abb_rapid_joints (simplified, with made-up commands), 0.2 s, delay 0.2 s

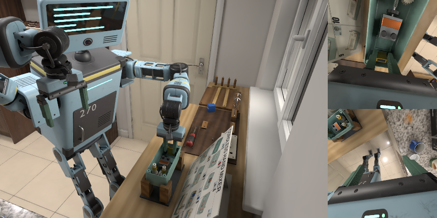R joints 11 138 34 112 143 -90 39, 329 -281 416, 0 0 -100, 0 -100 0, 110. L joints 109 19 -97 89 -87 85 -6, 486 54 119, -1 1 -100, -97 -24 0, 29. Torso joints 483. Base. Camera 870 -595 760, -47 73 -50, 83 55 2
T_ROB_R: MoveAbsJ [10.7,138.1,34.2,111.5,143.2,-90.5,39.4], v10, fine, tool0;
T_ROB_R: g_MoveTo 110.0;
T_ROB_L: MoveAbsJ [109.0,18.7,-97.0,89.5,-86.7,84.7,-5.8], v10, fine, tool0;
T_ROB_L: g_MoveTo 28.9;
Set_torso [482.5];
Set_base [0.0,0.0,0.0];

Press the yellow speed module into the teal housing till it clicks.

T_ROB_R: MoveAbsJ [10.6,138.1,34.2,111.5,143.1,-90.4,39.4], v10, fine, tool0;
T_ROB_L: MoveAbsJ [109.2,18.7,-96.8,89.5,-86.4,84.9,-5.9], v10, fine, tool0;
T_ROB_L: g_MoveTo 0.5;
Set_base [-0.1,-0.1,0.0];
